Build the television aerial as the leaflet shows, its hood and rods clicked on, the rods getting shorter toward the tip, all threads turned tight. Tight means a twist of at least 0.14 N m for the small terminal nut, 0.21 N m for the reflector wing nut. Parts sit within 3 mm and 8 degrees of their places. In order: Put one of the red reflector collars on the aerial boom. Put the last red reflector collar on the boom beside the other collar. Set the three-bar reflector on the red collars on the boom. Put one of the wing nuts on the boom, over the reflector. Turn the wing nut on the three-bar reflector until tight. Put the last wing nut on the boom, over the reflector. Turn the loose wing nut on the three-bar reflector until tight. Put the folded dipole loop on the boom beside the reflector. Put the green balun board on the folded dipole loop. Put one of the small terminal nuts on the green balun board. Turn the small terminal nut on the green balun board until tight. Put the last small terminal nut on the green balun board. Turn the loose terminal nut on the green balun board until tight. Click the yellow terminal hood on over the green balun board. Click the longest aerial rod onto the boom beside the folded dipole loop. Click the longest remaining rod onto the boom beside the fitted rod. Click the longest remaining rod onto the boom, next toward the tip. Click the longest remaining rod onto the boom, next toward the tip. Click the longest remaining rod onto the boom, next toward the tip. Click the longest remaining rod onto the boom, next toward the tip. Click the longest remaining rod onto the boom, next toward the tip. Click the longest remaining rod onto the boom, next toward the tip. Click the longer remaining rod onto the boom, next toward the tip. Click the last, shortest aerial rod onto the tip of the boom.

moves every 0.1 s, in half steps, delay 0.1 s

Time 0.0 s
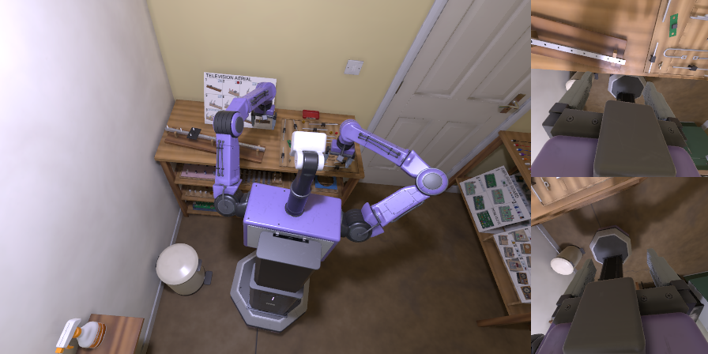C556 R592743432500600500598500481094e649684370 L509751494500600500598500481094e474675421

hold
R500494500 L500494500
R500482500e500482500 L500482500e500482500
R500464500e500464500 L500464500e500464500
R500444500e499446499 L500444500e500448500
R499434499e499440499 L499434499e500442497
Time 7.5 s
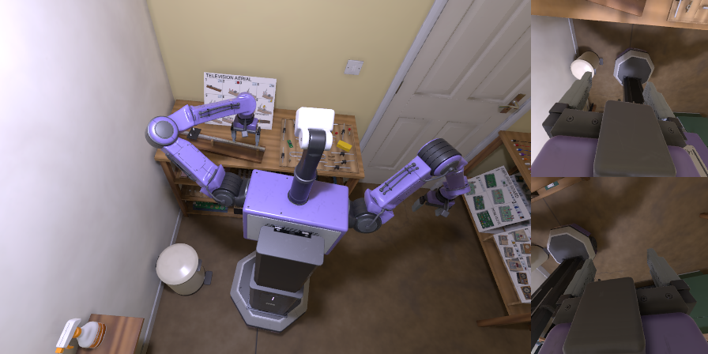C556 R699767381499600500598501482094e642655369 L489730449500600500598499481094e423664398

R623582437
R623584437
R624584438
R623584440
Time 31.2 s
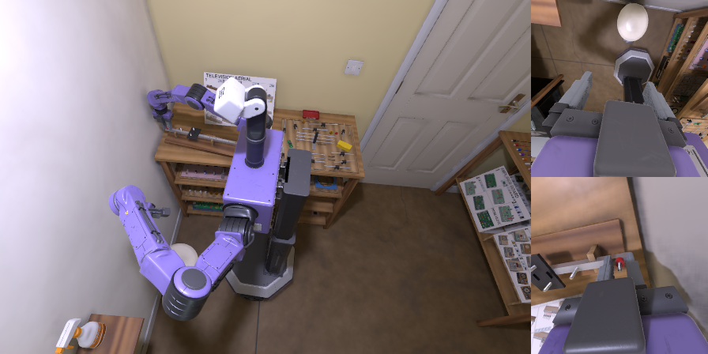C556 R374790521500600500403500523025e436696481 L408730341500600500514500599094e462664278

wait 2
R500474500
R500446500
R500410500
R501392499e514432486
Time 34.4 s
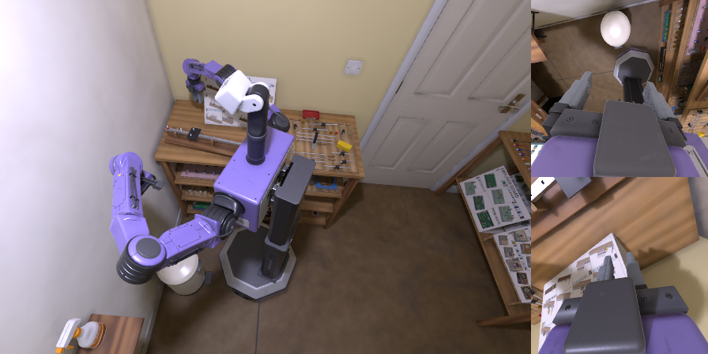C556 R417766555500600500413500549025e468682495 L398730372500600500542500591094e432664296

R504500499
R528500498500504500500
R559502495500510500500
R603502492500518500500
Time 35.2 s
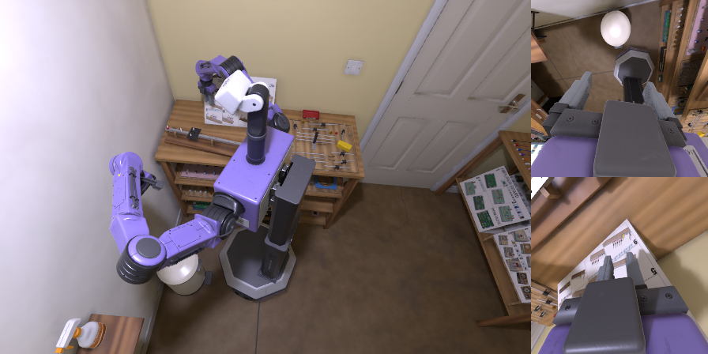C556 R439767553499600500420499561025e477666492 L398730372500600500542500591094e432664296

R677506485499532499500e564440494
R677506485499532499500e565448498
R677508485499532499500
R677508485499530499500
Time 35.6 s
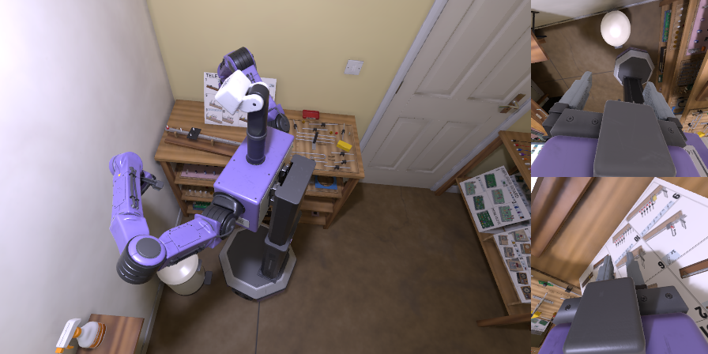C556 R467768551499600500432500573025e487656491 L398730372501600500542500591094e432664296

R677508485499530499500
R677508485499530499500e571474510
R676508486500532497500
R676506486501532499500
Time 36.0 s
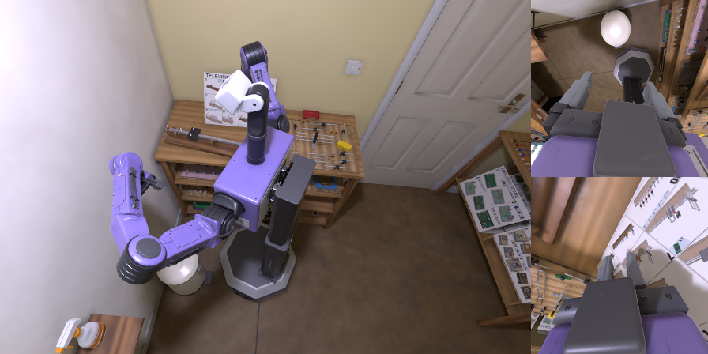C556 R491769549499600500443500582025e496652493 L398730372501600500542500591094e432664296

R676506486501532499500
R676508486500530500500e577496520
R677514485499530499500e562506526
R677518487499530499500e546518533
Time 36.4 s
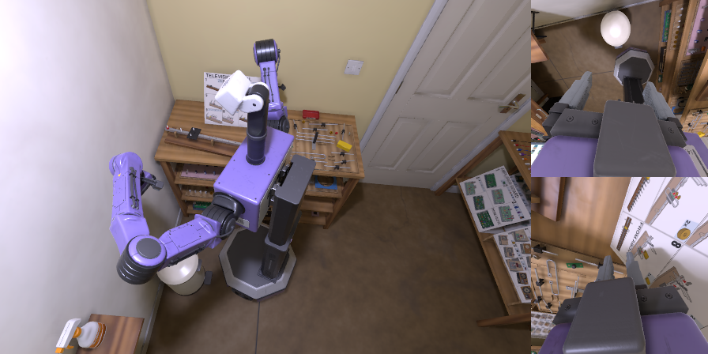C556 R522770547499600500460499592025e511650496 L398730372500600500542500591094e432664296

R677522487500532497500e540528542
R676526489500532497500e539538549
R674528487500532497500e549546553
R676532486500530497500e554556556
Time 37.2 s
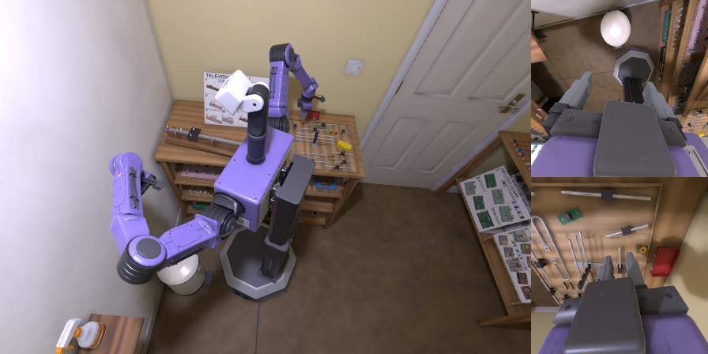C556 R573779543499600500491500600025e526663510 L398730372500600500542500591094e432664296

R674538487500532497500e570614549
R676536489500532497500e577624539
R673538489501530499500e584634527
R666540490503528497500e592638511
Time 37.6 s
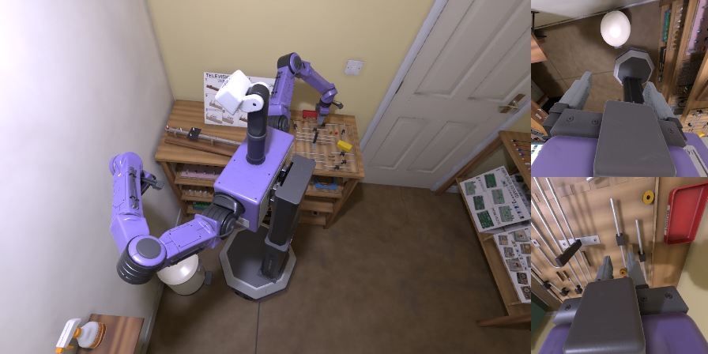C556 R603786540499600499510501599028e540685519 L398730372500600500542499591094e432664296

R649546490503526497500e586638497
R610550493501518499500
R568552495501510499500
R533542499
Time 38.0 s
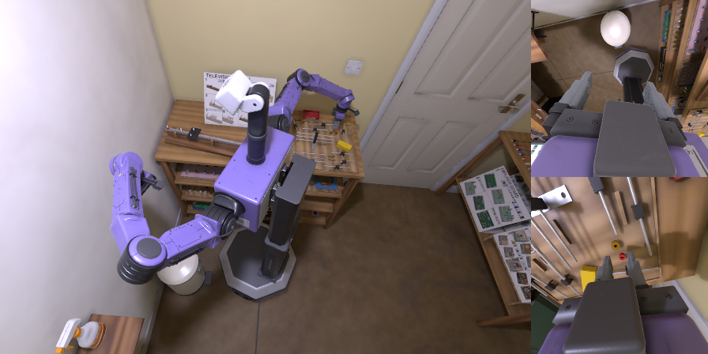C556 R623792539500600499523501597028e550701519 L399730372500600500542500591094e432664296

R514528500
hold
hold
hold
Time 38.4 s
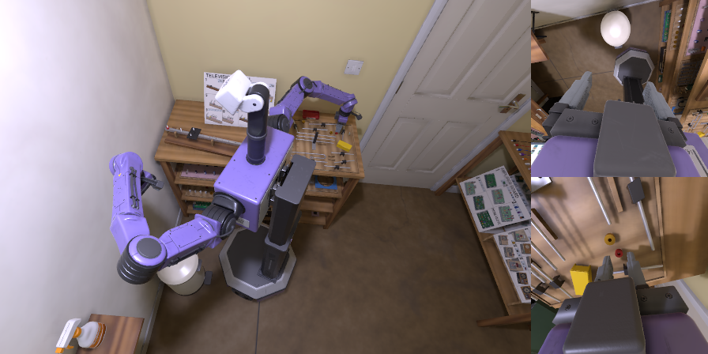C556 R627798539500600500524500597028e554708517 L398730372500600500542500591094e432664296

hold
R500512500
R500524497
R499534496
R500538497
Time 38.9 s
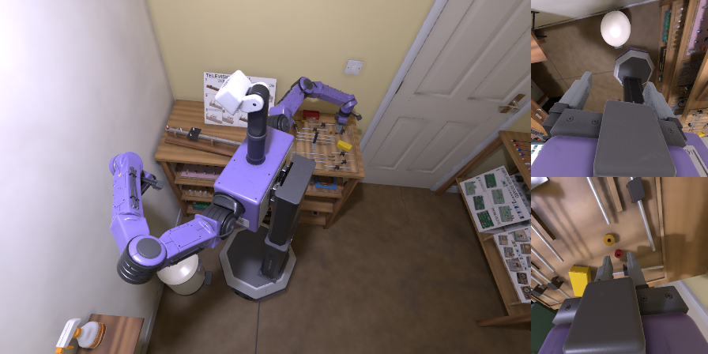C556 R628799539500600500524500597028e555709517 L398730372500600500542500591094e432664296

R500532500
R500526500
R500516500
R500512500
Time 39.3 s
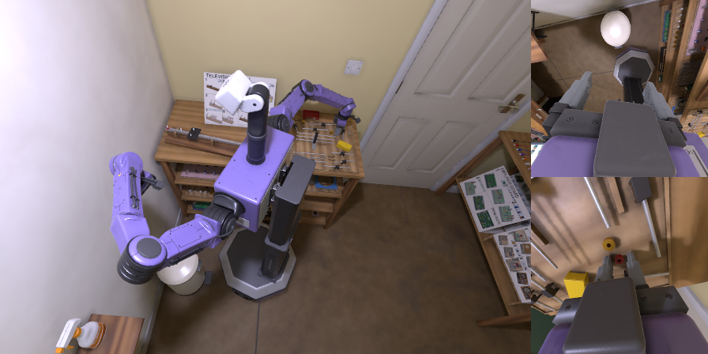C556 R628804538500600500524500597028e556711516 L399730372500600500542500591094e432664296

R500506500
hold
hold
R500500500500500500471
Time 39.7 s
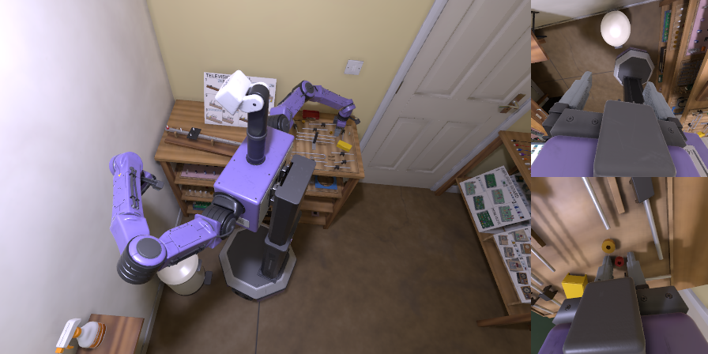C556 R628806538500600500524500597028e557712516 L398730372500600500542500591094e432664296

hold
hold
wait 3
R497472500
R493444501
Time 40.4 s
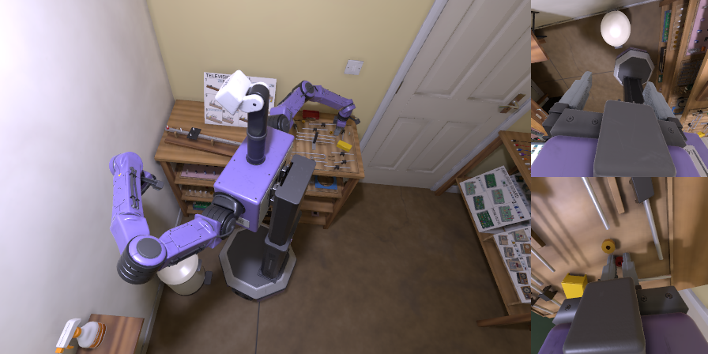C556 R628806538500600500524500597014e556712516 L398730372500600500542500591094e432664296

R470418501500504500500
R441412499500510500500
R395428498500518500500
R361452498499524501500
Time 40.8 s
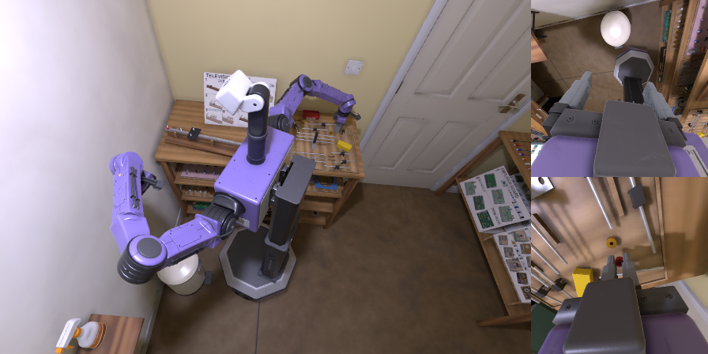C556 R623794539501600501527499596014e548699519 L399730372500600500542500591094e432664296

R339472497499528501500
R327482497497530503500
R325486497497532503500
R325486497497532503500
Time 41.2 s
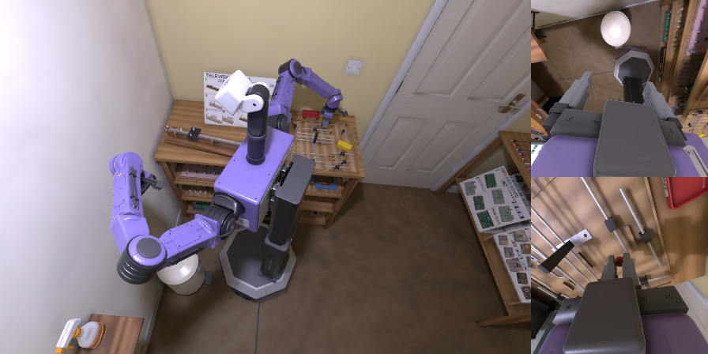C556 R602789538501600501539498592014e536686520 L398730372500600500542500591094e432664296

R326486496499534501500e386434477
R326486496499534501500e382442470
R326488496499534501500e383450463
R326488496499532501500e385456456
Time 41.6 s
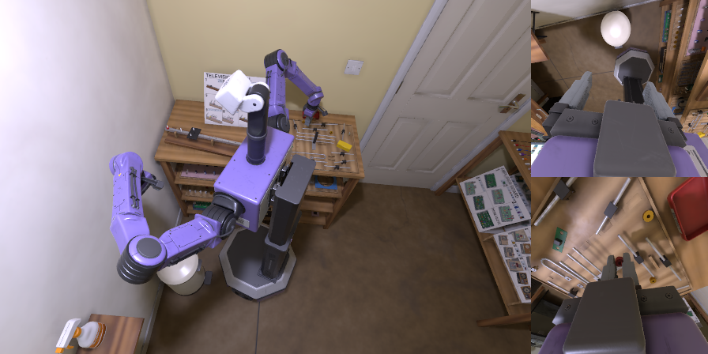C556 R572787538501600501557499582014e513672515 L398730372500600500542500591094e432664296

R326488496499532501500e388462447
R326488496499532501500e389466440
R326488496499534501500e391474433
R328486494499534501500e394478428
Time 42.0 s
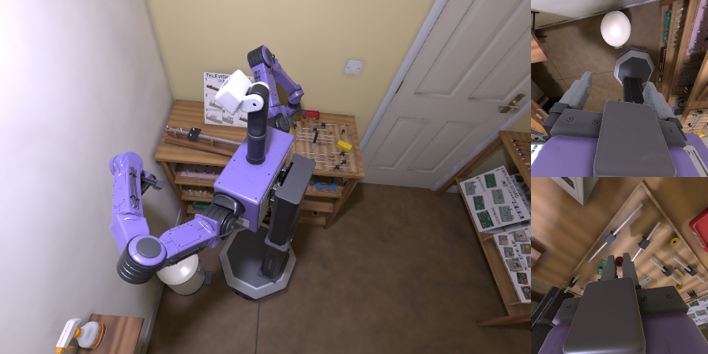C556 R548785538501600501569499572014e500667509 L398730372500600500542500591094e432664296

R328486492499534501500e398484421
R328488492499532501500e401490415
R328488489499532501500e408496411
R328488483500532503500e418500407
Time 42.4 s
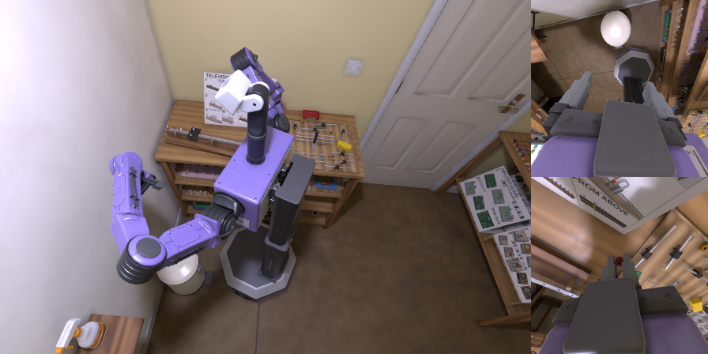C556 R521783537501600500581499559014e483664497 L398730372500600500542500591094e432664296

R328488477500534503500e425502405
R328488475500534503500e432506404
R326488473499534501500e439512406
R328490472499534501500e448516409
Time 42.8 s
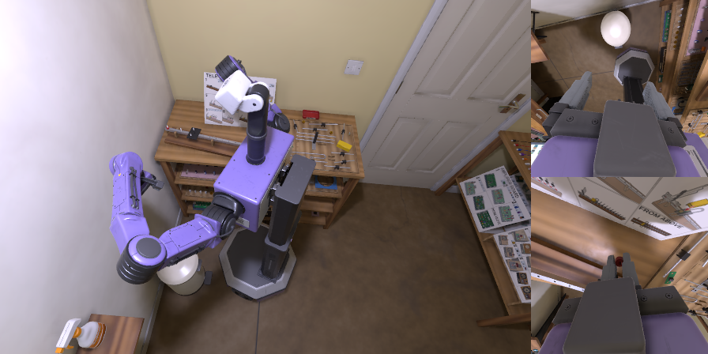C556 R495781534500600501590499544014e470665482 L398730372500600500542500591094e432664296

R328490472499534501500e459514420
R329490470499534501500e481502443
R328488472500532500500e496490467
R327488470500532503500e503490486
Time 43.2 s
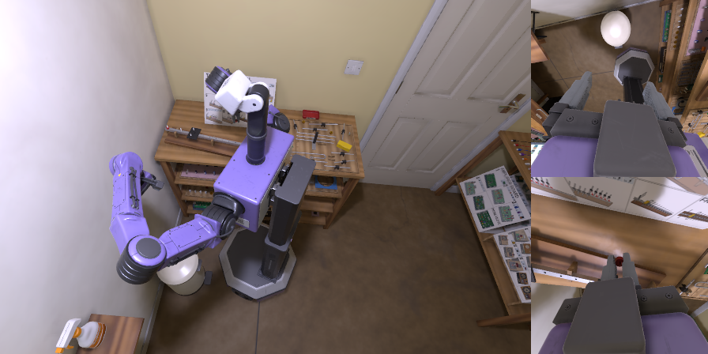C556 R468779530501600500596499527014e463667469 L398730372500600500542500591094e432664296

R328486472501532501500e500498494
R328488472500534503500e494510500
R328488472501534501500e484524501
R328488472500534503500e479534507
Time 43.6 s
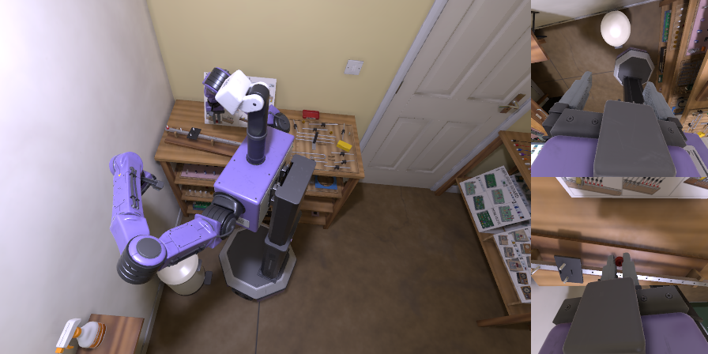C556 R442778525501600500600499509014e463667467 L399730372500600500542500591094e432664296

R331488472501534501500e470548507
R332488473500534503500e466562505
R343492473500532500500
R359498475500528503500
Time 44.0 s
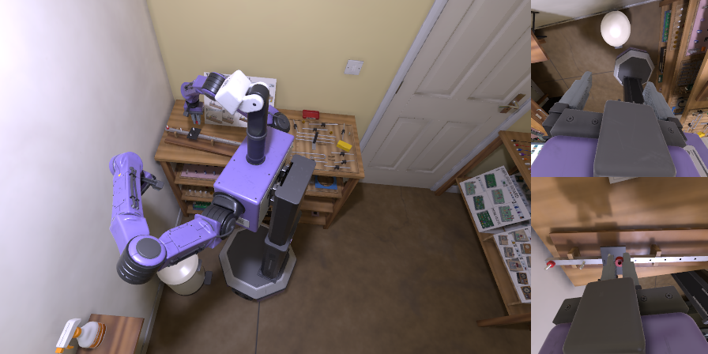C556 R415776521501600500600499491014e458673467 L398730372500600500542500591094e432664296

R396512481500520503500
R434526489500512503500
R468528495
R486522500
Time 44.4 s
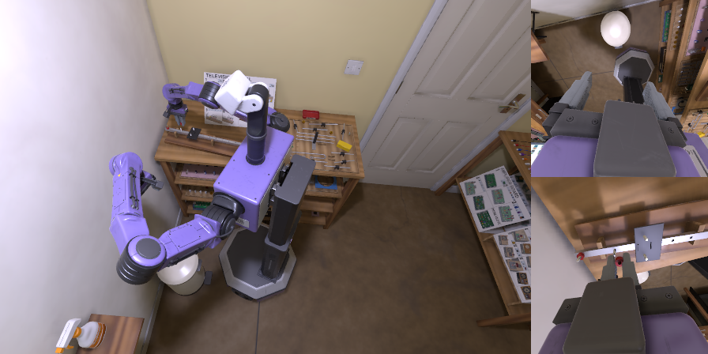C556 R396777517500600500598500479014e454685469 L398730372500600500542500591094e432664296

hold
R497504500
hold
hold
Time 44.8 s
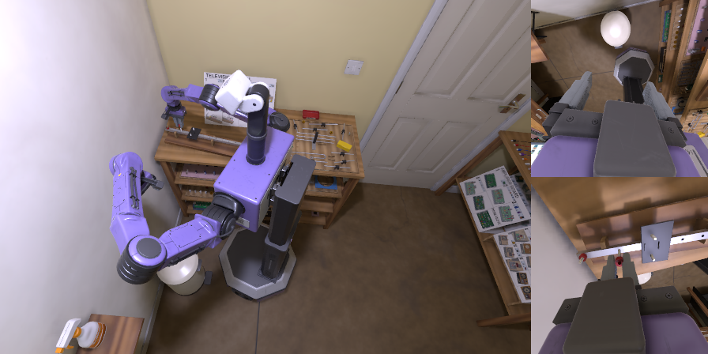C556 R394779517500600500597500478014e453688470 L398730372500600500542500591094e432664296

R499506499
R500510497
R500514497
R499514499
R499516499
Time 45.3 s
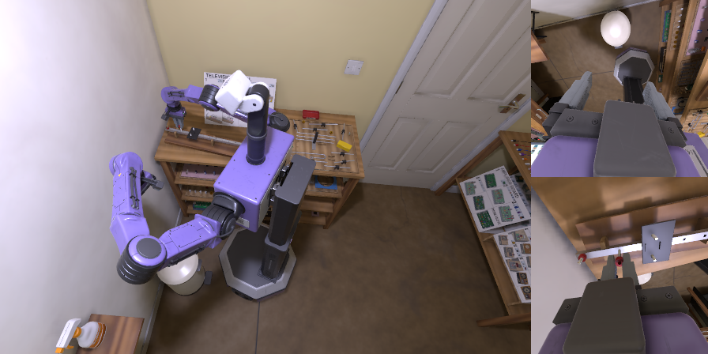C556 R394781517500600500597500478014e453689470 L398730372500600500542500591094e432664296

R500516500
R500518500
R500520500
R500524500
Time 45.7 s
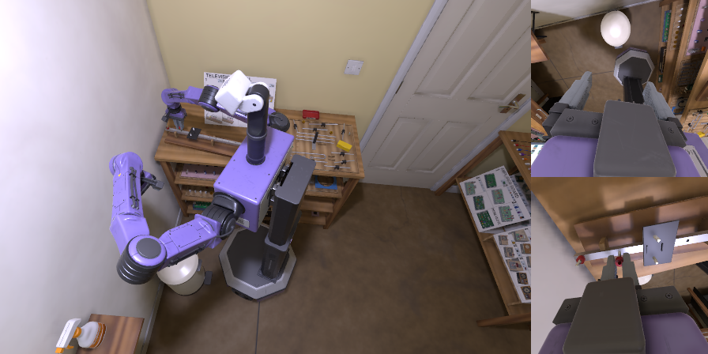C556 R394783517500600500598500478014e453690470 L398730372500600500542500591094e432664296

R500526500
R500526500
R500524500
R500522500
